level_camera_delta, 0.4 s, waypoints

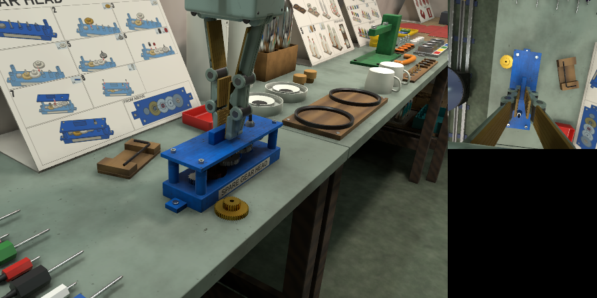R 16 233 601, 0 100 0, -81 0 59, 11. Base. Camera 331, 2 42 91, 100 -4 0

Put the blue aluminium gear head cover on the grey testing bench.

R500493500500500500489 B500499500
